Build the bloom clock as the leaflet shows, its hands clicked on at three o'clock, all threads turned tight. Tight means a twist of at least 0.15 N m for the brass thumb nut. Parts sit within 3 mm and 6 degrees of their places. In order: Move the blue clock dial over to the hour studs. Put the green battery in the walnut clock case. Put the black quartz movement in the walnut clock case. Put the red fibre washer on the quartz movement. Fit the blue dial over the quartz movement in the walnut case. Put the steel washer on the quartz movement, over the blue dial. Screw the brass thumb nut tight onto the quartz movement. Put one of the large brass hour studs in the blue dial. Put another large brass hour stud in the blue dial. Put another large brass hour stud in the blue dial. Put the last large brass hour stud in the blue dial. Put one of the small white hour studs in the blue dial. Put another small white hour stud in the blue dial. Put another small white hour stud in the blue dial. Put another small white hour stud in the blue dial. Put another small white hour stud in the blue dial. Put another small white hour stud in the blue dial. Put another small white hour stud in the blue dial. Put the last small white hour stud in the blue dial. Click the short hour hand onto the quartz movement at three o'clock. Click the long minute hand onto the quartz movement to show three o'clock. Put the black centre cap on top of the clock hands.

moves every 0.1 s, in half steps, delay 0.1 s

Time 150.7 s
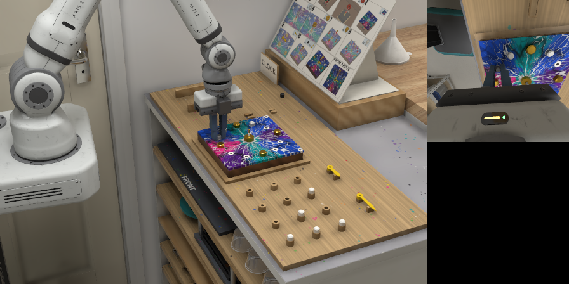C531 R497731635500600500592500539012e449594621

R502500500500500500513
hold
hold
hold
R500496498
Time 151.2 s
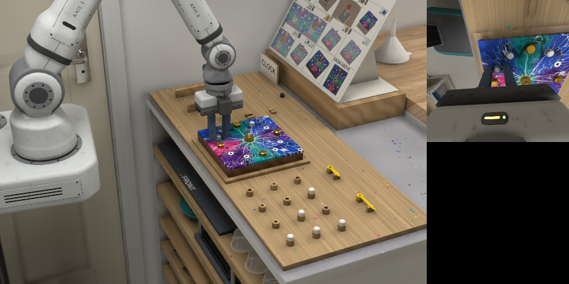C531 R498731635500600500592500539025e449594621

R503478494
R513460485
R537458461
R563472436
R583488418
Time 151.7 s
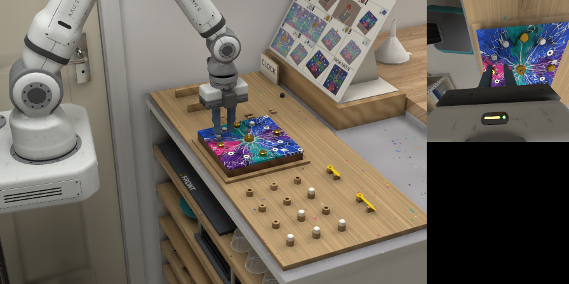C531 R503724630500600500592500539025e446592618

R591496410
R590498406
R590500404
R592502406
R592502406
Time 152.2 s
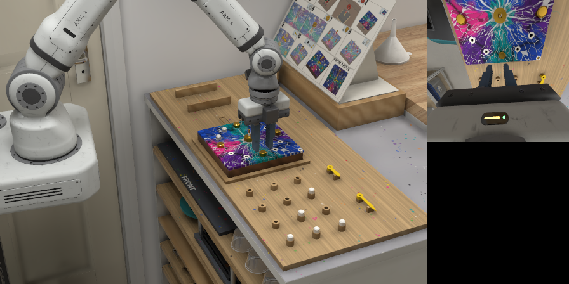C531 R526723606499600500592500539025e458599607

R592500406
R588504408
R574528423
R555554443
R531560469
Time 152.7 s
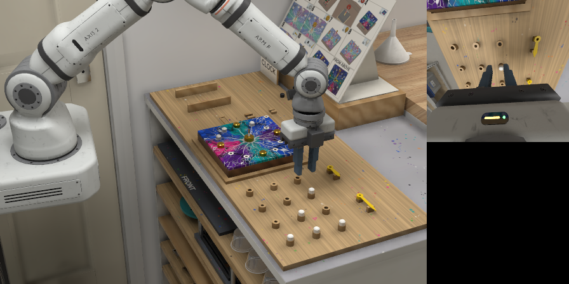C531 R547727584499600500592501539025e471612595

R511552489500500498500
R500528500
hold
R500500502
hold
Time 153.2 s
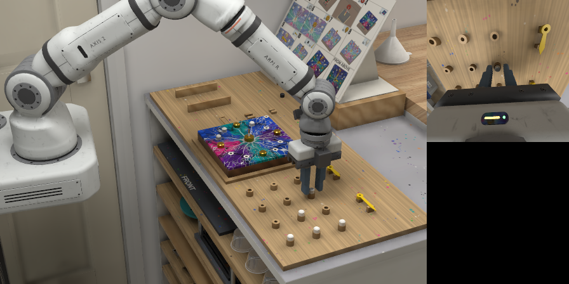C531 R550735581500600500592500539025e477620593

hold
hold
R500500500500500500475
hold
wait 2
R500498500
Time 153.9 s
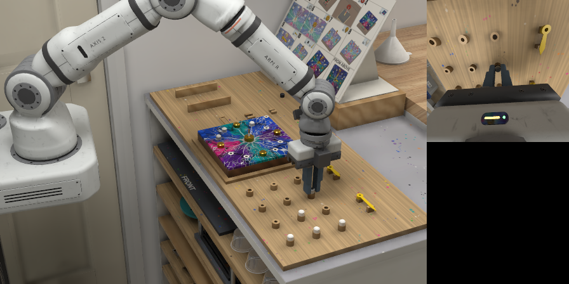C531 R550736581500600500592500539012e477620593

hold
R500488500
R500468500
R497444510
R490426529
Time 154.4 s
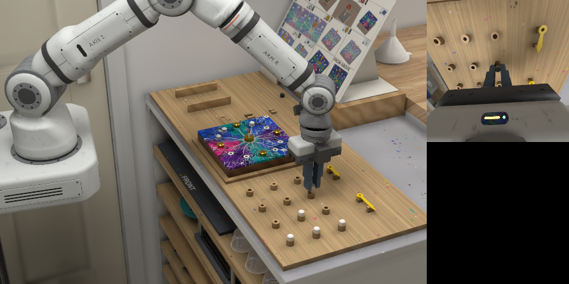C531 R550731581500600500592500539011e476619593

R481434560
R470462593
R464488614
R462498620
R462498620
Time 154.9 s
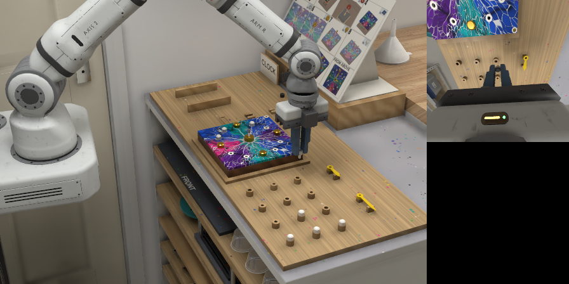C531 R543721602500600500592500539011e468608602

R460500620
R462500620
R462500618
R464504612
R467510601
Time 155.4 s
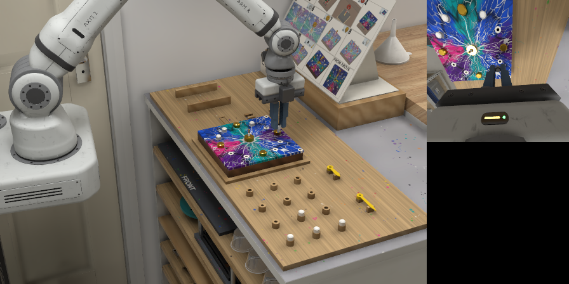C531 R534721633500600500592500539011e463604618

R475522578
R484528552
R492526527500500500500
R495514510
hold
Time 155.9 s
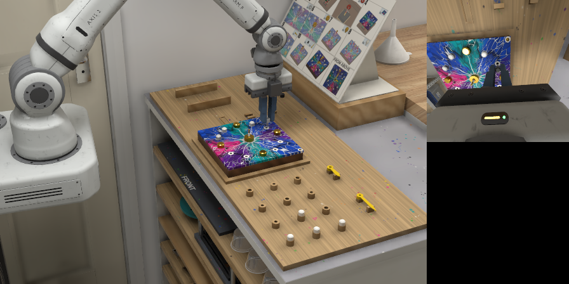C531 R529726648500600500592500539011e462605627

hold
hold
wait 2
R500502500
R500504502
R500508502
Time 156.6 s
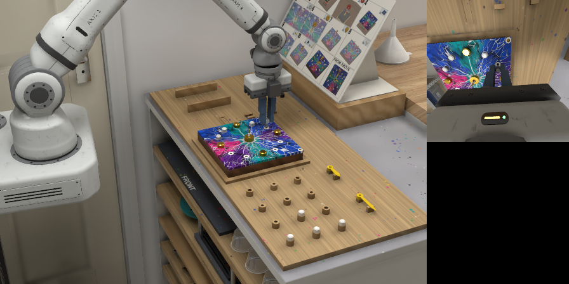C531 R528726648500600500592500539011e462606627

R500508500
R500508498
R500508500
R500510500
R500510500
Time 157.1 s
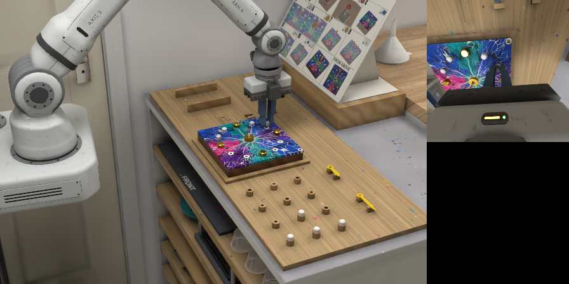C531 R528728648500600500592500539011e463607628

R500508500
R500508500
R500506500
hold
hold
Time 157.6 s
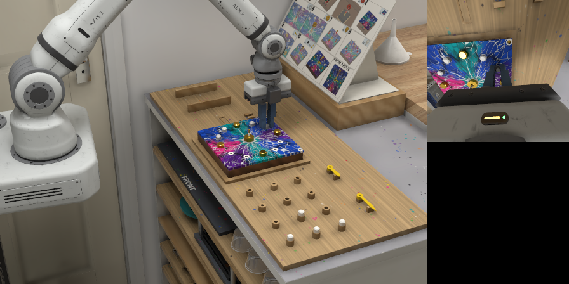C531 R528731648500600500592500539011e464608628

R500500500500500500513
hold
hold
hold
hold
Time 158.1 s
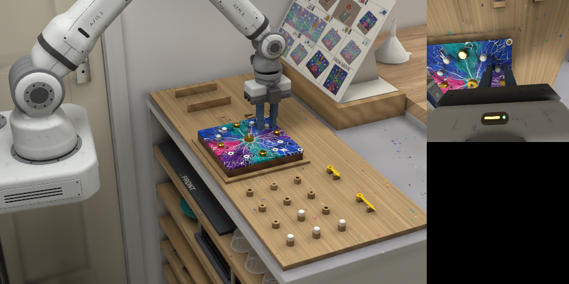C531 R528731648500600500592500539024e464608628

hold
R501490494
R503472484
R507466459
R510474429
R513486400
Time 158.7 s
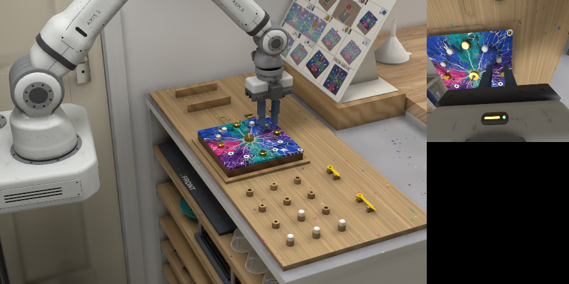C531 R529726643500600500592500539024e463605625

R516494384
R518498378
R520500378500500500500
R520500378
R517498376
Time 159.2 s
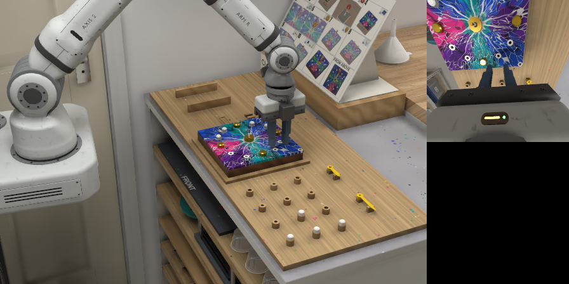C531 R534725612500600500592500539024e464604611

R517500376
R517500376
R520506378
R518512378
R516526388
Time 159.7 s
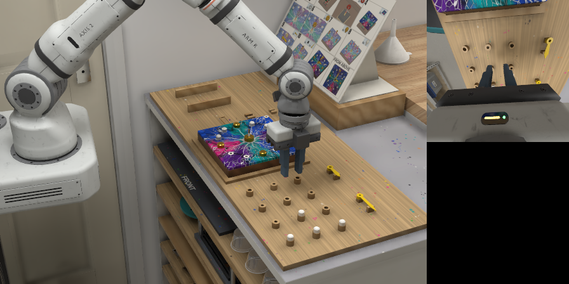C531 R539725580500600500592500539024e467608595

R516540404
R512546429
R508542451
R504528472
R501512488
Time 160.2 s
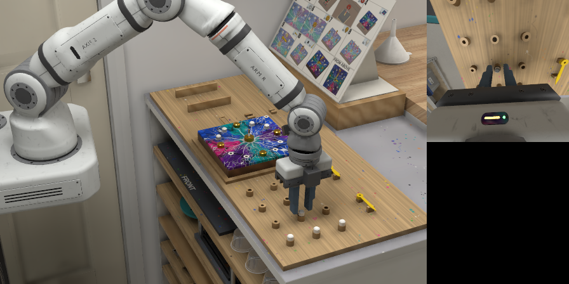C531 R542735560500600500592500539024e472617582

hold
hold
hold
hold
R500500500500500500476
hold
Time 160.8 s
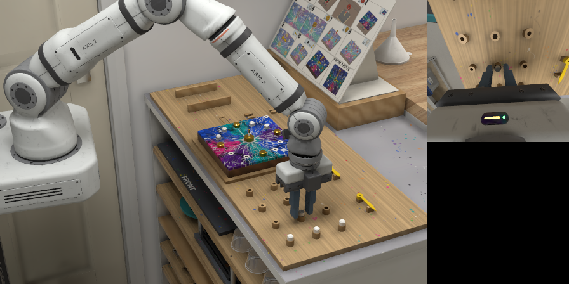C531 R542736559500600500592500539024e473618581

hold
hold
hold
hold
R498488500
R498468502
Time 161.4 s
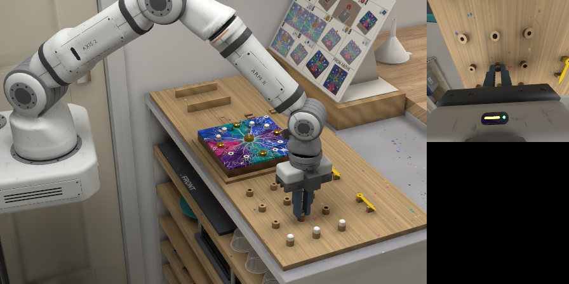C531 R542736559500600500592500539012e473618581

R499448516
R497438540
R494448571
R491472599
R490492615
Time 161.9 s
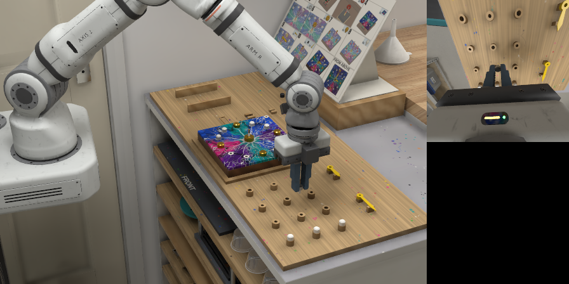C531 R541724570500600499592500539012e468611587

R490500621
R490500621
R488498619
R490500619
R490500619
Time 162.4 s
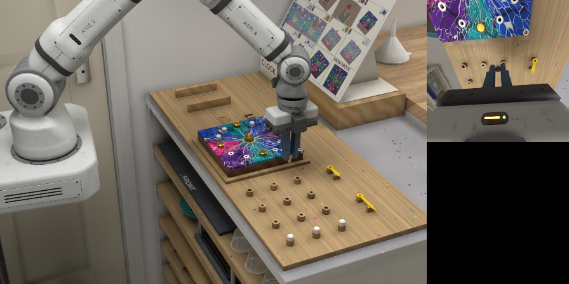C531 R538723601500600499592500539012e466606602

R490502613
R491506601
R493512581
R497516558
R499514534
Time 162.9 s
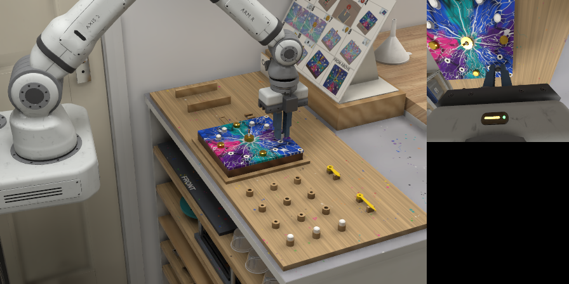C531 R536725627500600500592500539012e466606616

R499508514
hold
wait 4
R500502500
R500506500
R500508498
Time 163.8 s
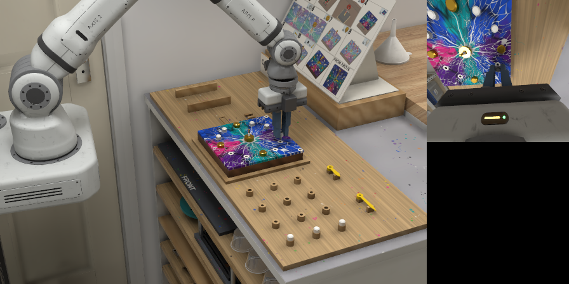C531 R536727630500600500592500539012e466608618

R500510498
R498508500
R500510500
R500510500
R500508500
